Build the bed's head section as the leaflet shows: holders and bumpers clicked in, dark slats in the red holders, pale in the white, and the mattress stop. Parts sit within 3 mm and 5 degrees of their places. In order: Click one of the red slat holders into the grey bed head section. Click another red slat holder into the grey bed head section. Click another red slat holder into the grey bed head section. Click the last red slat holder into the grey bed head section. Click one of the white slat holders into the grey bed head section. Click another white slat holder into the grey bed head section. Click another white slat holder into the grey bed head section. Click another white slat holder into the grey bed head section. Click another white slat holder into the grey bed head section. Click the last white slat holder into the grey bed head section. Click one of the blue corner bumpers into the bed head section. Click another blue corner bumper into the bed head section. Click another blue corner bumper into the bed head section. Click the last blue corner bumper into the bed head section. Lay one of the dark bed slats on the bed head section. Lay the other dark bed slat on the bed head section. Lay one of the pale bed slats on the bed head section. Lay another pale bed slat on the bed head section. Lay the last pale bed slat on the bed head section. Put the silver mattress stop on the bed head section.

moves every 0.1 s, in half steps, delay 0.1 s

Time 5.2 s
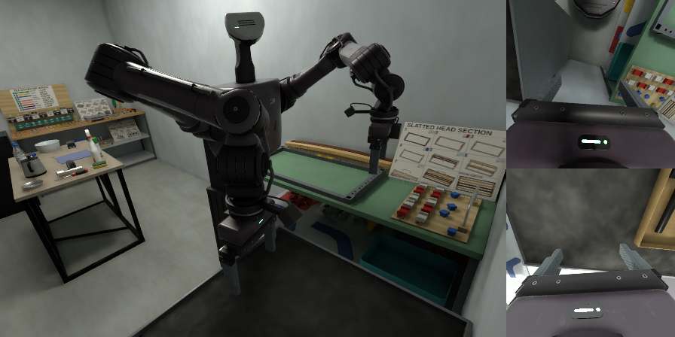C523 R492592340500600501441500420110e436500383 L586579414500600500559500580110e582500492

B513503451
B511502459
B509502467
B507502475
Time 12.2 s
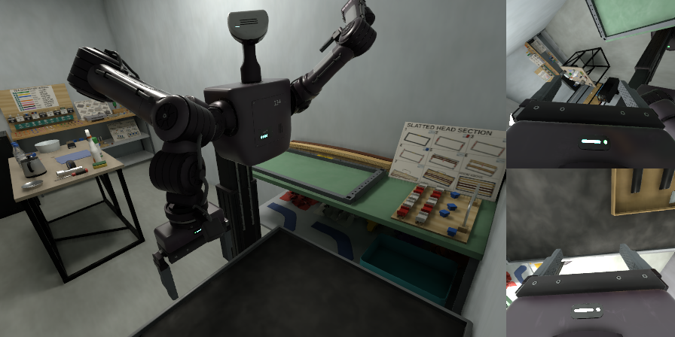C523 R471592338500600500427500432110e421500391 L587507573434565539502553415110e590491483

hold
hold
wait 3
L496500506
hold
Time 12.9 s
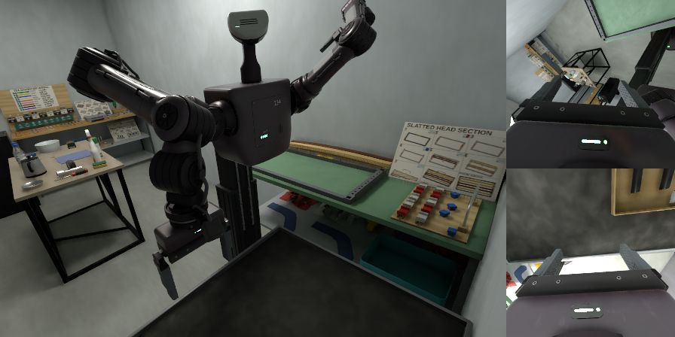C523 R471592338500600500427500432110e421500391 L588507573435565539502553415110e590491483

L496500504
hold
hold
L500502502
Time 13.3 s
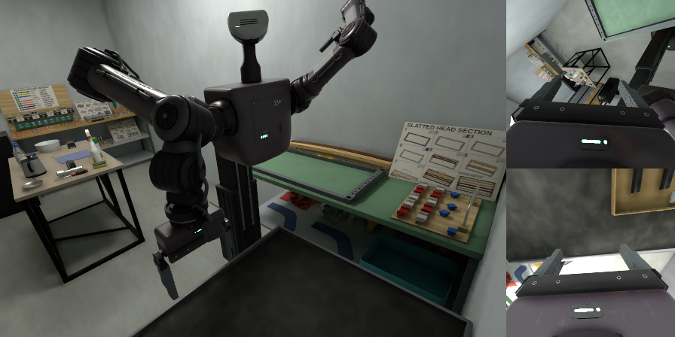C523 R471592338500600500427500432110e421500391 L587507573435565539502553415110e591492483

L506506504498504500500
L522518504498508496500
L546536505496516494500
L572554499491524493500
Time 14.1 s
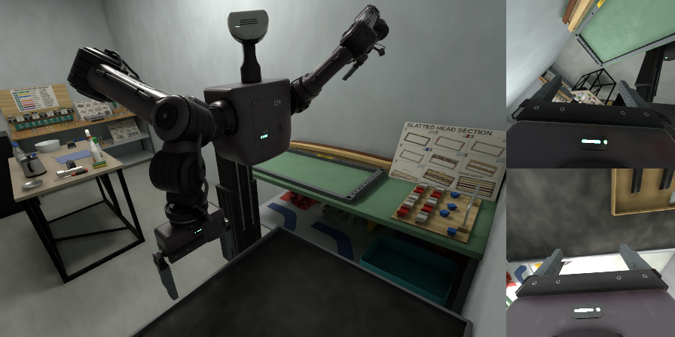C523 R471592338500600500427500432110e421500391 L613527569455575548480544412110e590493480

L632632412473544482500
L624638389467544480500
L609636366463544483500
L588630351463540485500
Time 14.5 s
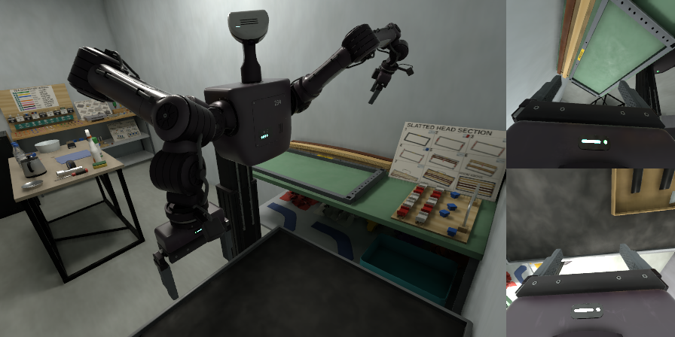C523 R471592338500600500427500432110e421500391 L641557548480589541455529415110e590496477

L567622345461536485500e492514476
L545610348461532487500e493510480
L526592358465526490500e493510482
L513572377470520494500
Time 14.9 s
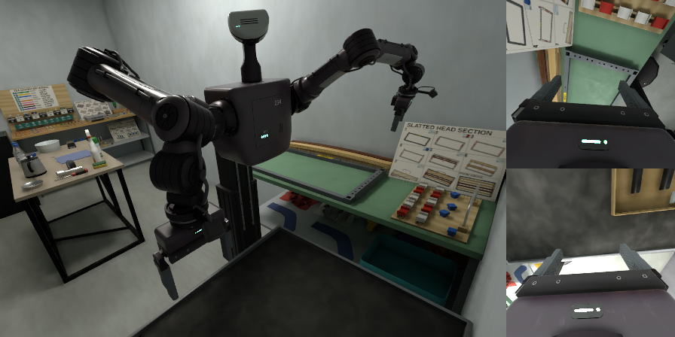C523 R471592338500600500427500432110e421500391 L655585510497599515435509425110e589500471

L505554399474516496500
L501538428480510495500
L499520462488506497500
L499506488
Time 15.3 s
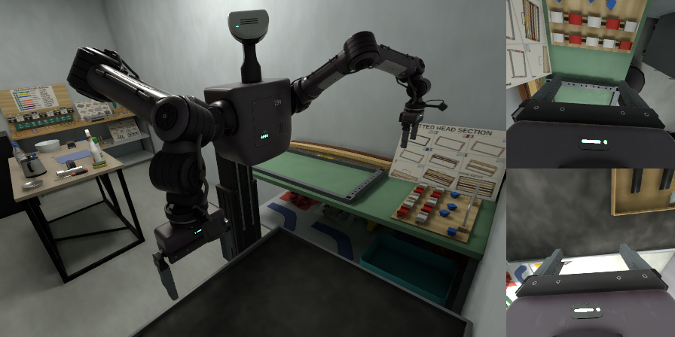C523 R471592338500600500427500432110e421500391 L656594494500600501429501430110e588502469

hold
hold
hold
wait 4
R498504504 L500504502
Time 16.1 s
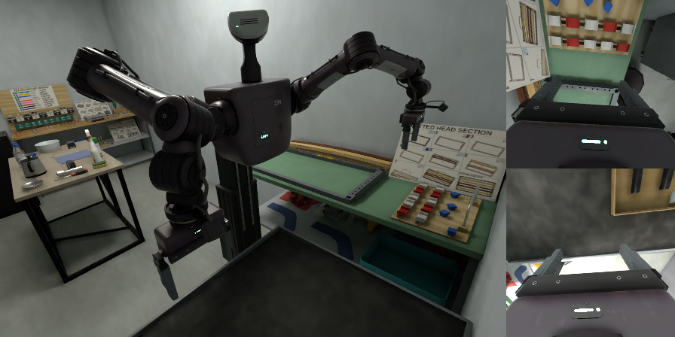C523 R471592338500600500427500432110e421500391 L656594493500600500428500430110e588502469

R498516502e506518496 L500518502e504518504
R500532502e506534496 L500534502e502534504
R500540504e506540496 L500540502e502542502
R500536504e504538498 L500536502e502540502
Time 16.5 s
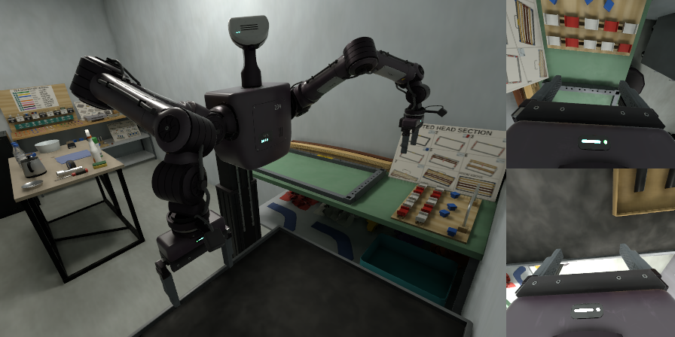C523 R471597338500600500427500432110e421504391 L656600493500600500428500430110e588505469

R498526502e504532498 L498528504e500534502
R498510502 L498512504
hold
hold
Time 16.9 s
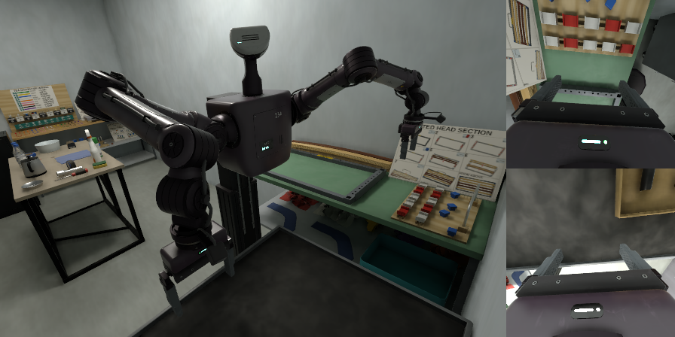C523 R471602338500600500427500432110e421511391 L656604493500600500428500430110e588512469

hold
hold
L504510504500500500460
L510522505500500500460
L521538507500500500460
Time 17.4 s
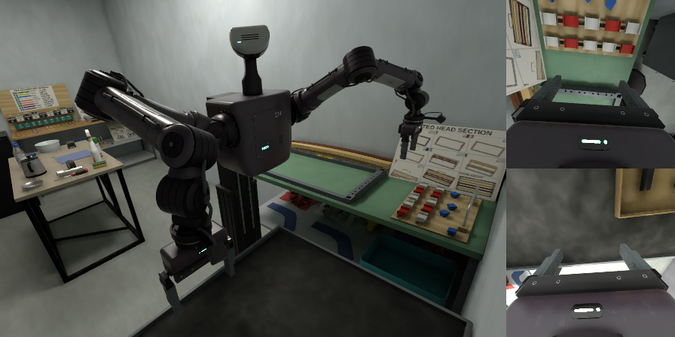C523 R471602338500600500427500432110e421511391 L656605493500600500428500430110e589512469

L533556508
L545580511
L553594512500500500462
L555598512
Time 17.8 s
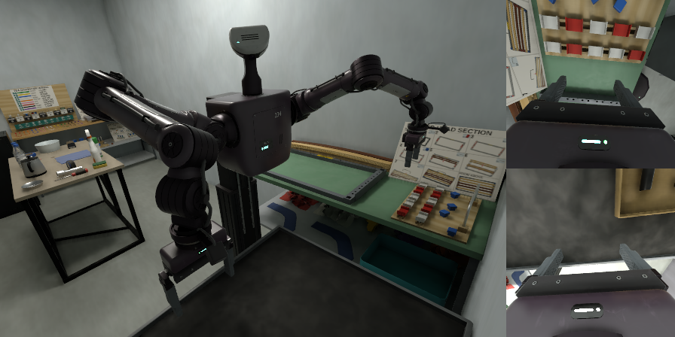C523 R471602338500600500427500432110e421511391 L663618494500600500428500430084e597520472

L553594512
L543578511
L533562508
L520548505
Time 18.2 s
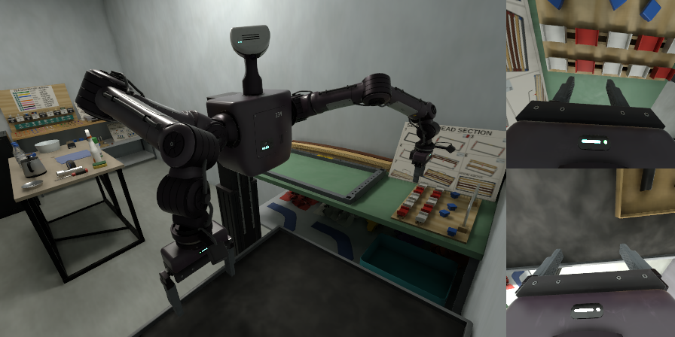C523 R471602338500600500427500432110e421511391 L675638496499600501428500430061e609535480

L510538503
L502526502
L500514500
L498506500
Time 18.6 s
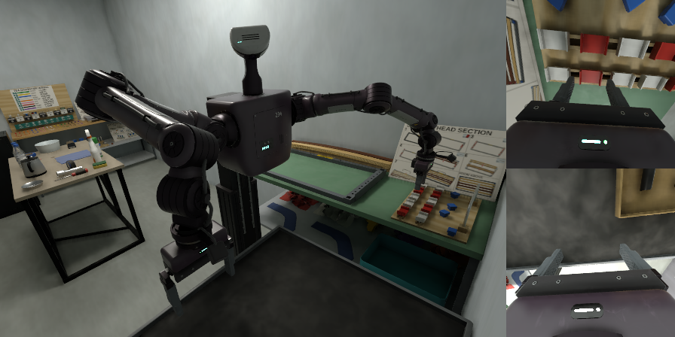C523 R471602338500600500427500432110e421511391 L678647497499600500428500430061e612542484

hold
L498498502
hold
hold
hold
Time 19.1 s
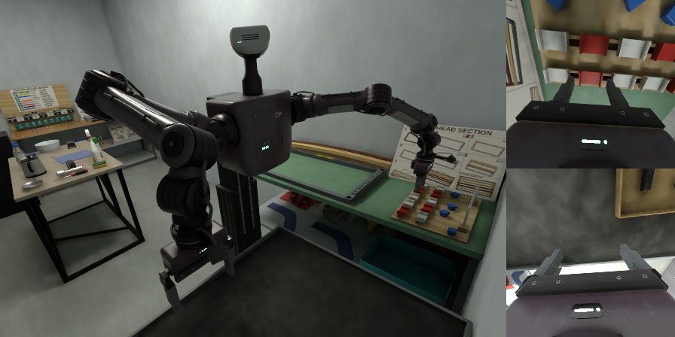C523 R471602338500600500427500432110e421511391 L678648497500600500428500430061e612543484

hold
L498498500
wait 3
L498508502
L496516502
L498520504
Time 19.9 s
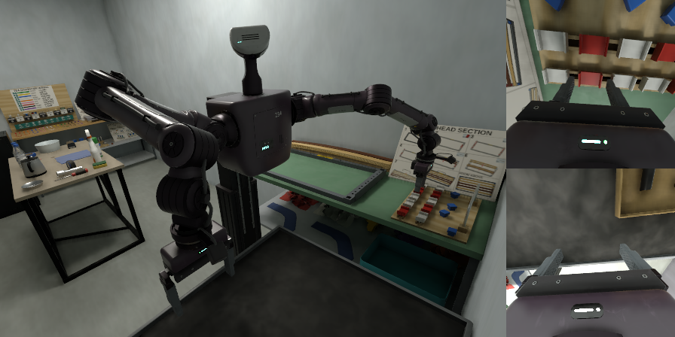C523 R471602338500600500427500432110e421511391 L678650497500600500428500430061e612544484

L500518504500500500460
L498514502500500500460
L498506500498500500460
hold
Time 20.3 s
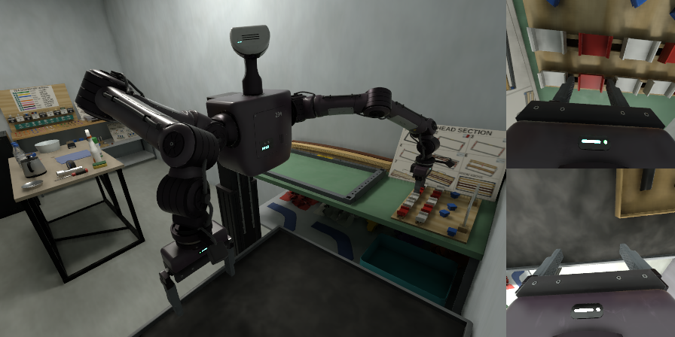C523 R471602338500600500427500432110e421511391 L678653497500600500428500430061e613546484

hold
L498500502500500500460
L498500502500500500490
L498498502500500500490
L498498502500500500490
hold
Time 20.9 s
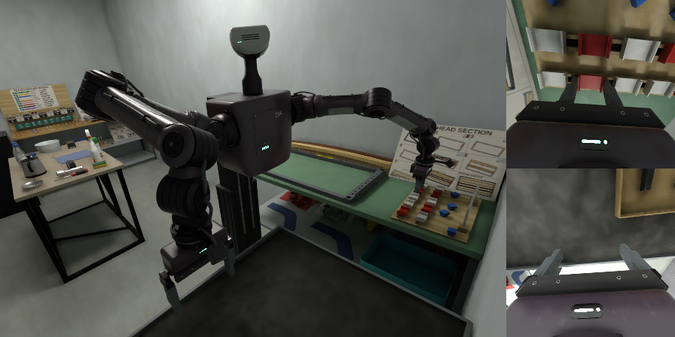C523 R471602338500600500427500432110e421511391 L678653497499600500428500430046e613547485

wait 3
L498500500
hold
hold
L498490502
L498476502
L498458502
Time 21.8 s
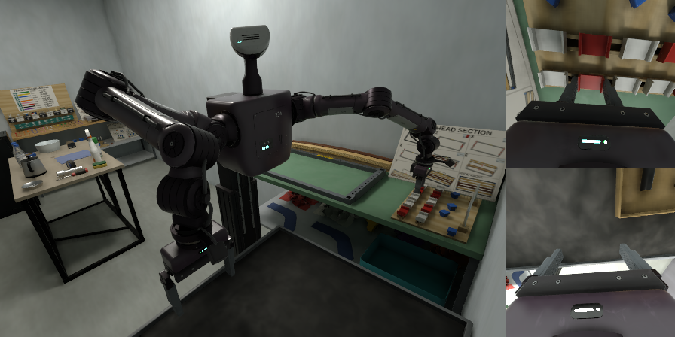C523 R471602338500600500427500432110e421511391 L678652497499600500428499430046e613546485

L494444504e491462493
L485446509e487456489
L471458518
L454476531
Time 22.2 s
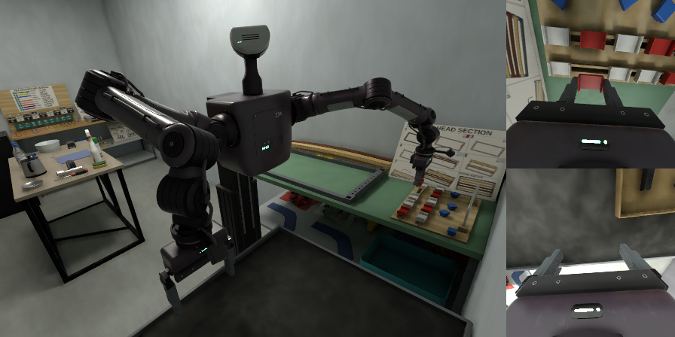C523 R471602338500600500427500432110e421511391 L676641498500600500428500430046e611538482

L437490541
L420496552
L406498561500502500500
L400500565
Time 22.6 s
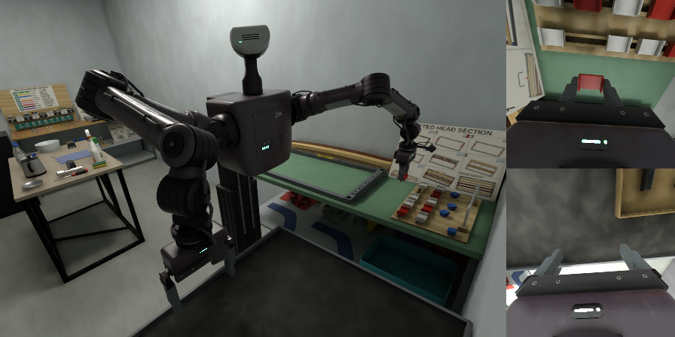C523 R471602338500600500427500432110e421511391 L661639508500600500428500430046e606533476

L402500565e487494485
L412500560e491494491
L425500551500502502500e496498494
L443506538
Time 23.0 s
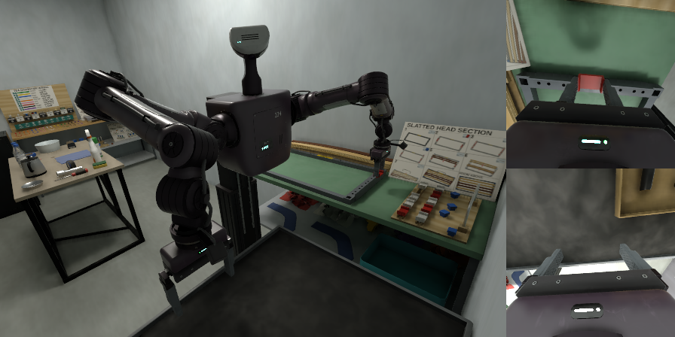C523 R471602338500600500427500432110e421511391 L640639521500600500428500431046e602531471

L460512527
L477520518
L489526509
L496524502
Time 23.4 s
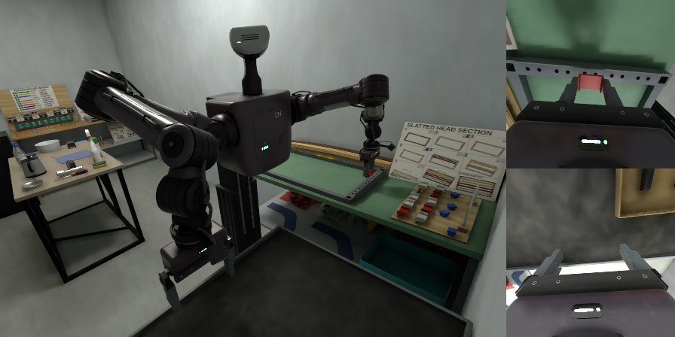C523 R471602338500600500427500432110e421511391 L633642526499600500427499432046e603533472

L500516502
hold
hold
hold
L500508502
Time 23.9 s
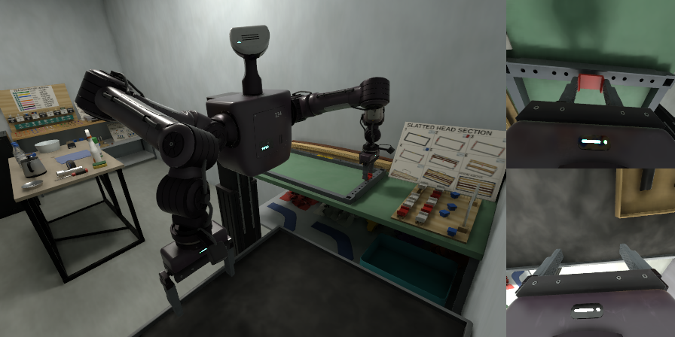C523 R471602338500600500427500432110e421511391 L632645526499600500427499432046e604536472

L500516502
L500518502
L500514502
L498514502
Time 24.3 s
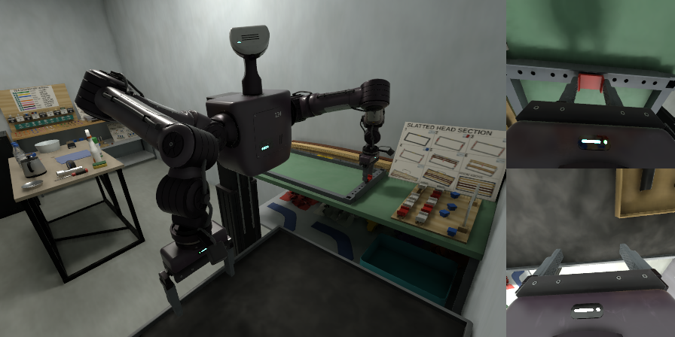C523 R471602338500600500427500432110e421511391 L633648526499600500427499432046e605538473

L498516500
L498520500
L498524502
L498524502
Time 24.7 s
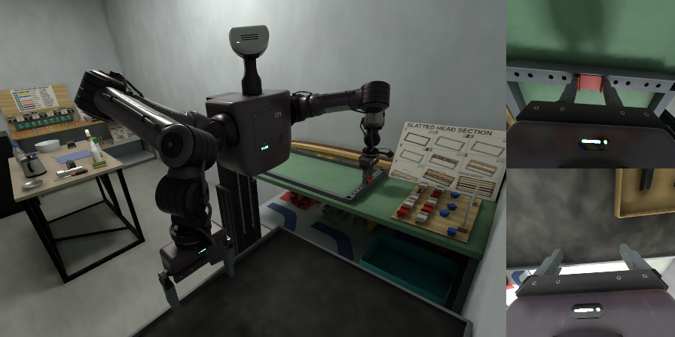C523 R470602338500600500427500432110e421511391 L633650526500600500427500432046e605539473

hold
L498508502
L498498502
L498496502
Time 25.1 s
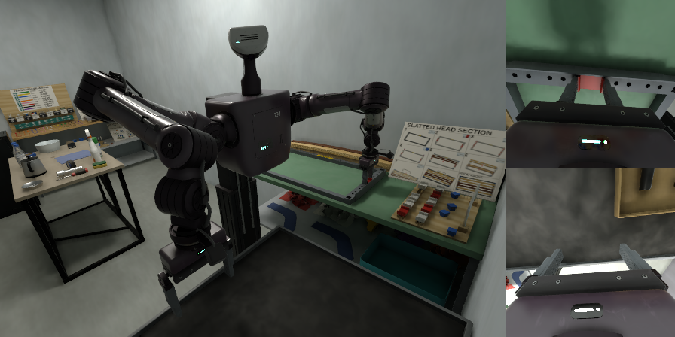C523 R471602338500600500427500432110e421511391 L633651526500600500427500432046e605540473

hold
hold
L498496502500500500511
hold
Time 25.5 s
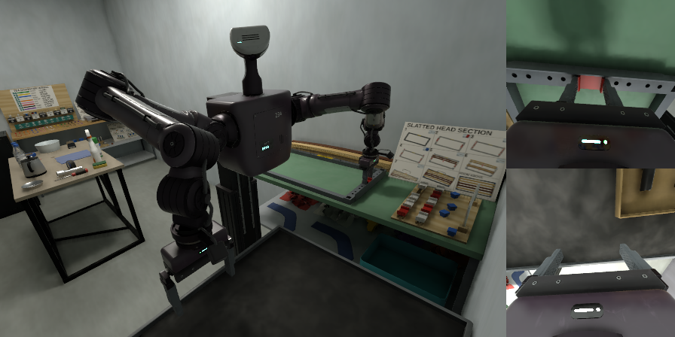C523 R471602338500600500427500432110e421511391 L633651526500600500427500432046e605540473

hold
hold
hold
hold
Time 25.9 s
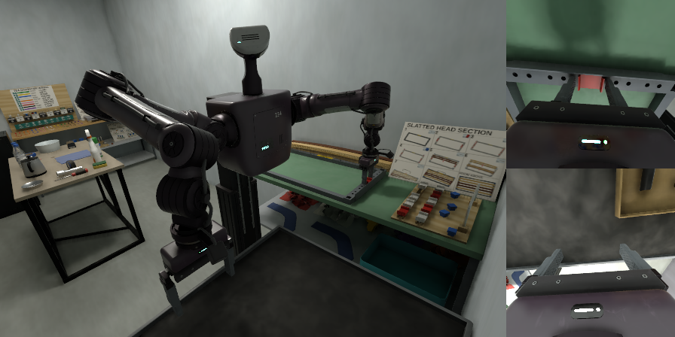C523 R471602338500600500427500432110e421511391 L632651526500600500427500432057e605539473

L500494502
L500484502
L500474500
L500466496
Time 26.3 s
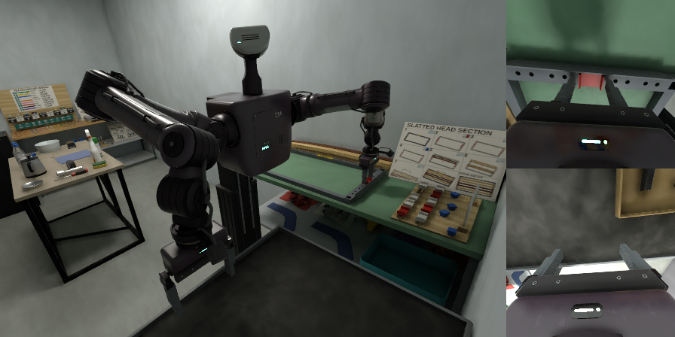C523 R471602338500600500427500432110e421511391 L633648526500600500427500432057e605538473

L501470484500500500503
L504484466
L508494443
L510498421e461484463
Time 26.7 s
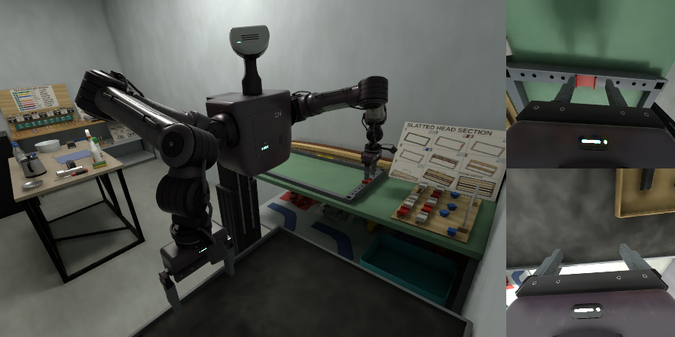C523 R471602338500600500427500432110e421511391 L633643521500600500427500431057e601534469

L513500401e453482459
L514500387500498500500e449488458
L513500381e451488463
L515498381
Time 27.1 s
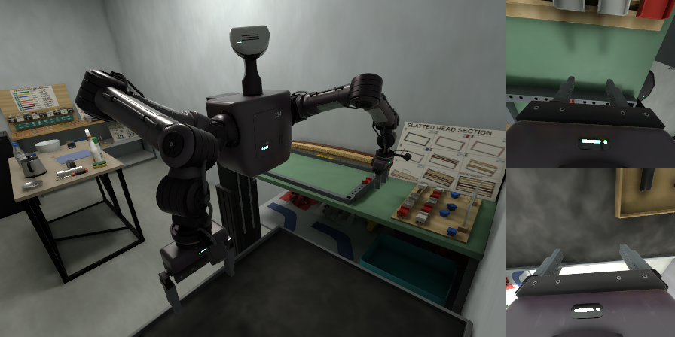C523 R471602338500600500427500432110e421511391 L636643497499600500428500431060e591531460

L516500385
L514500391
L511500405
L511500425
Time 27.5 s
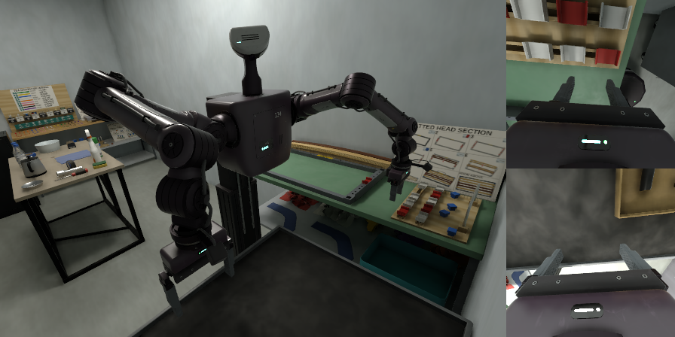C523 R471602338500600500427500432110e421511391 L639643472499600500428500431060e582530455

L508506449
L504516472
L501520488
L500518498
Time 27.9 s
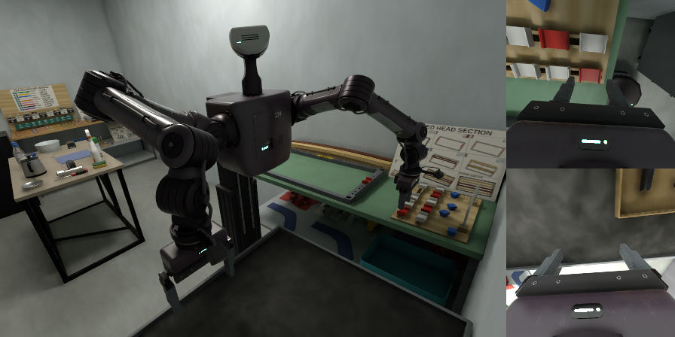C523 R471602338500600500427500432110e421511391 L641646461499600500428500431060e581532453

L500510502
L500504504
hold
hold
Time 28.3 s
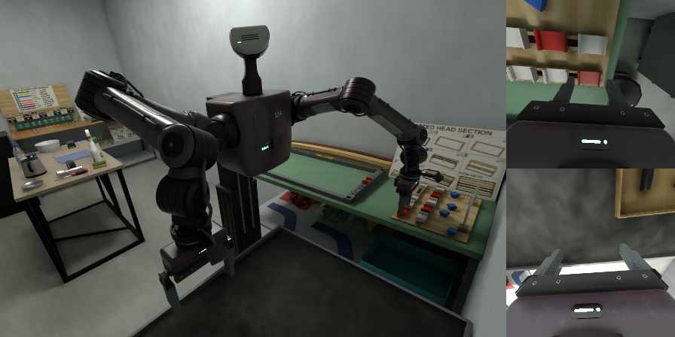C523 R471602338500600500427500432110e421511391 L641648461499600500428500431060e582533453

hold
hold
hold
L500500504
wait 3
L500508504
L502516504
L502520504
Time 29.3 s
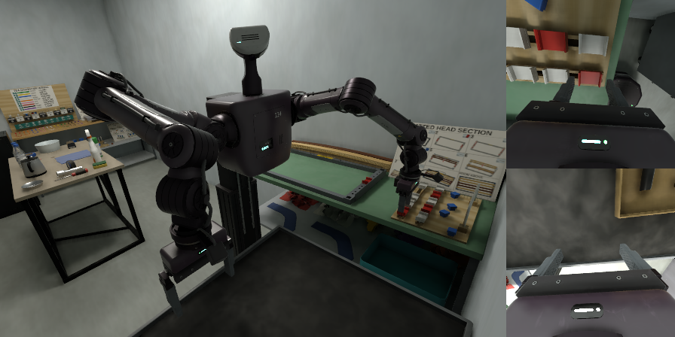C523 R471602338500600500427500432110e421511391 L641649461500600500428500431060e582534453

L500520504500498498460
L500514504500500498460
R498498504 L498506502500500500460
hold
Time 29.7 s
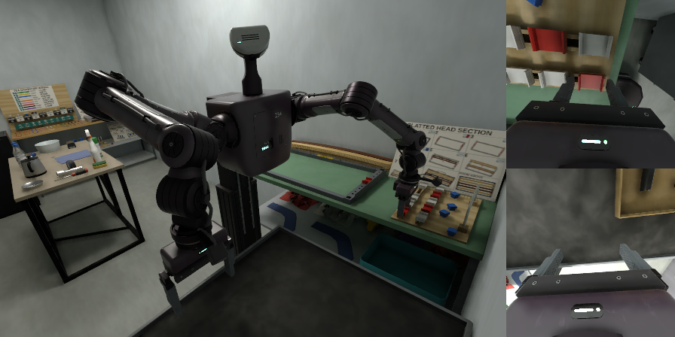C523 R471602338500600500427500432110e421511391 L641653462500600500428500431060e583536453

hold
L500500502500500500460
L500500502500500500490
L500500502498500500490
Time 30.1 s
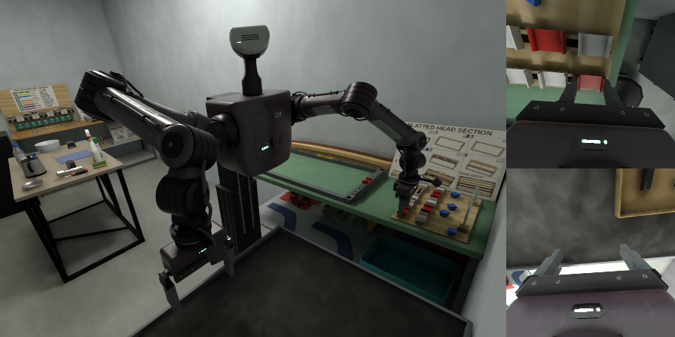C523 R471602338500600500427500432110e421511391 L641653461500600501428500430046e583537453

L500500502498500500490
hold
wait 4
L500490502
L500476504
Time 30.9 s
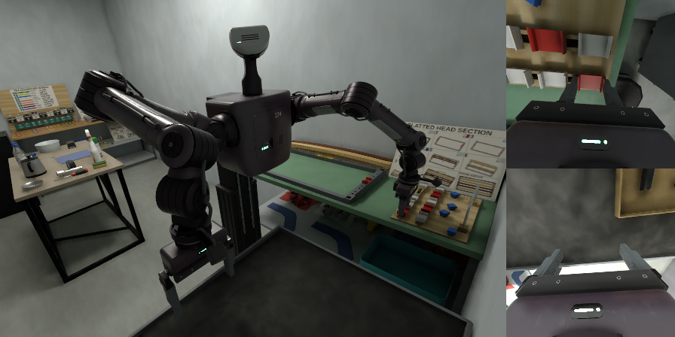C523 R471602338500600500427500432110e421511391 L641653461500600500428500430046e583536453

L500456504
L498442506e488462505
L494446523
L491460541
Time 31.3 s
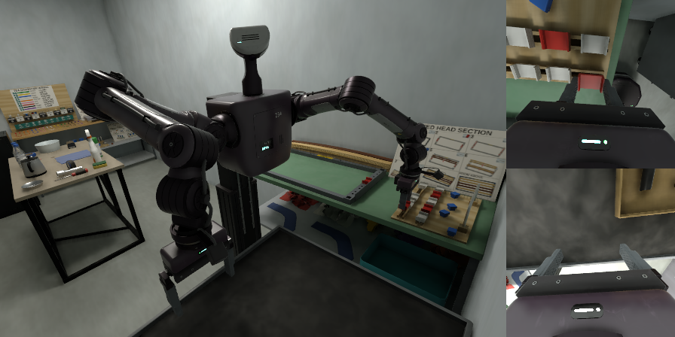C523 R471602338500600500427500432110e421511391 L641644462500600500428500430046e581531453

L488480563
L484494583
L477500604
L472500618
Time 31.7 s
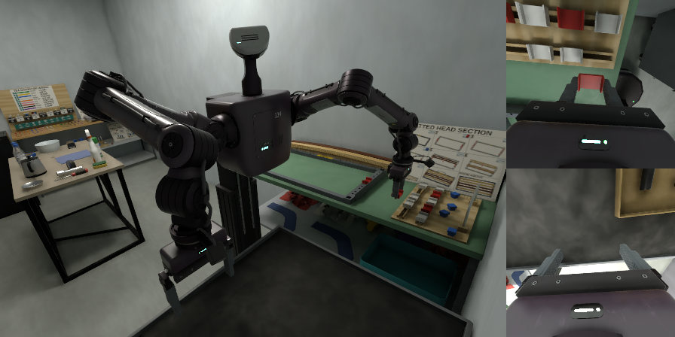C523 R471602338500600500427500432110e421511391 L638639475500600500428500430046e581527455

L467500623e533502520
L465500623e540504525
L463500621e544508531
L460500619e549508537
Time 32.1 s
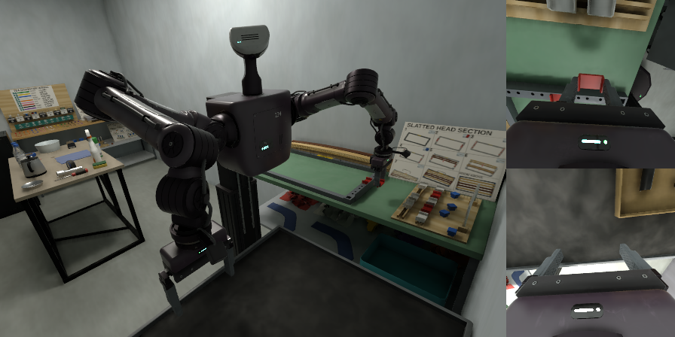C523 R471602338500600500427500432110e421511391 L632639501500600499428500430046e588528459

L456500619e553512542
L454500620e558518552
L450502618500502500500e558518560
L448502616
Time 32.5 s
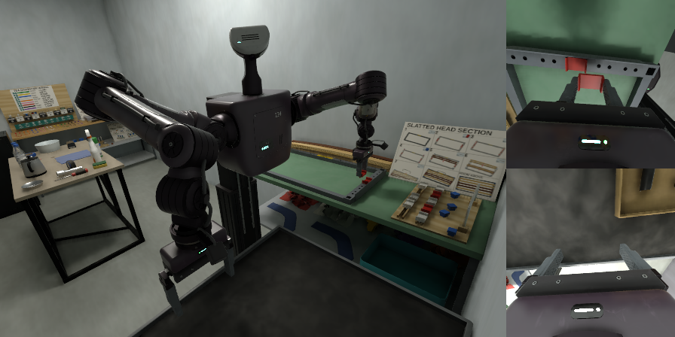C523 R471602338500600500427500432110e421511391 L622639527500600500428500430046e600531469

L446500614
L442500612
L440500611
L438500609
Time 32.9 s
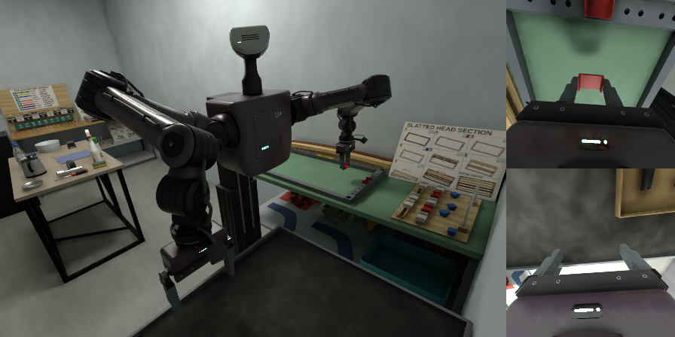C523 R471602338500600500427500432110e421511391 L610639552500600499428500431046e613536488

L434500607
L431498605502500500500e514516615
L427498603e501496622
L425500600e491502621
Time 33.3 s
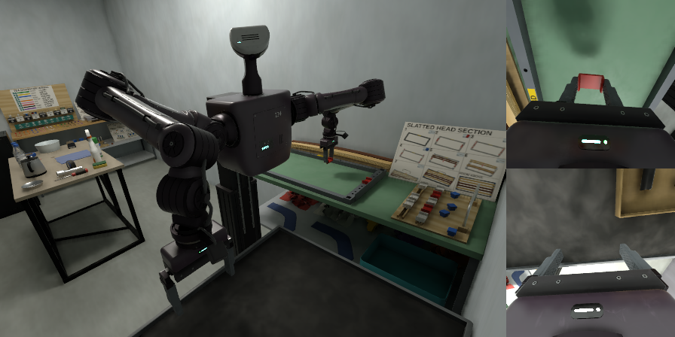C523 R471602339500600500427500432110e421511391 L596639576500600500428500431046e619541514

L421502598e482530616
L419500598e472536612
L419498596e464528607
L416498592
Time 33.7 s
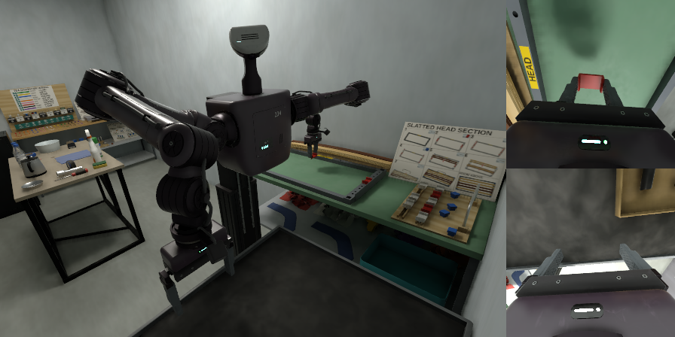C523 R471602339500600500427500432110e421511391 L579639598500600500428500431046e615545541

L412500591
L410500587
L408498587
L408500583
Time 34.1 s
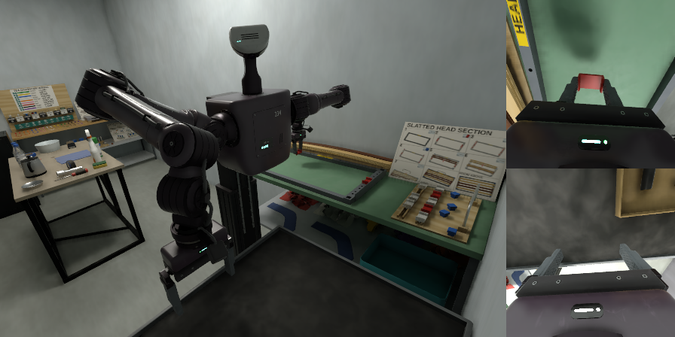C523 R471602339500600500427500432110e422510391 L560639619500600500428500431046e602550564

L404500581
L401500579
L399500575500502500500
L401500573e375492553
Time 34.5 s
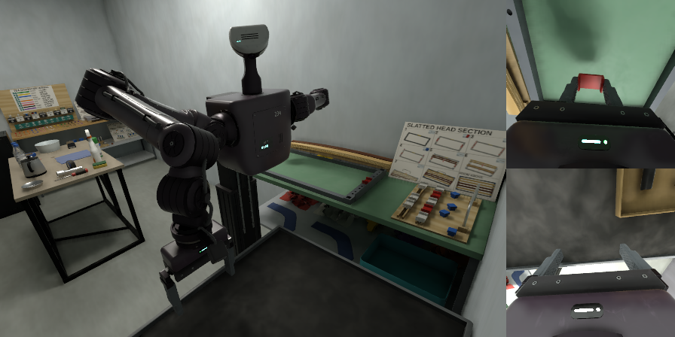C523 R471602339500600500427500432110e422510390 L539639637500600500427500431046e581554581

L409500567e371474541
L418496562e371480525
L437502545e390498510
L456508531
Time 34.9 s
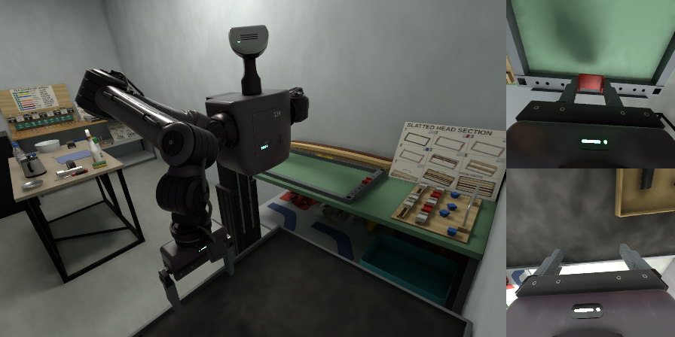C523 R470602339500600500427500432110e422511391 L518640652500600499427499432046e552551591

L475520518
L490528507
L498524502
L502516502
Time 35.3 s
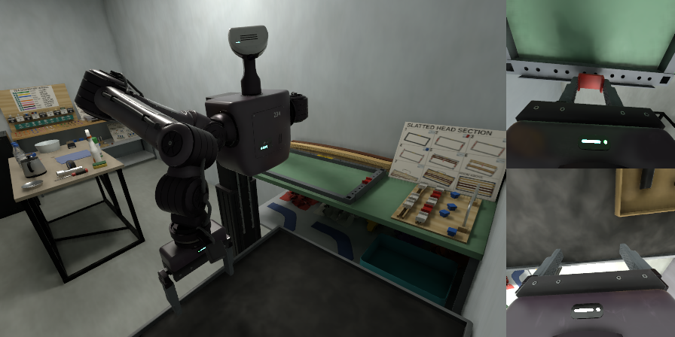C523 R470602339500600500427500432110e422511391 L511643656500600500427500432046e538555591

hold
L500502498
L500500498
hold
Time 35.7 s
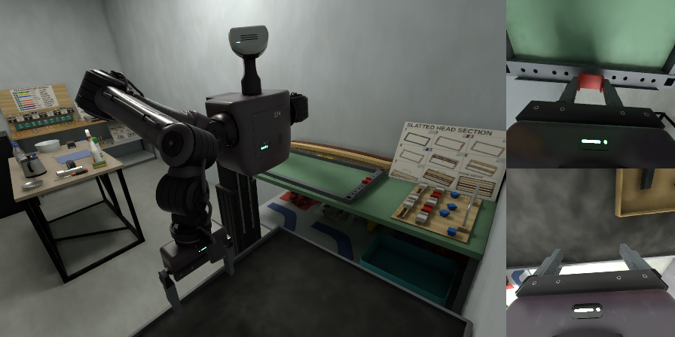C523 R470602339500600500427500432110e422511391 L511645657500600500427500432046e537557590

hold
hold
L502500498
L502500496
hold
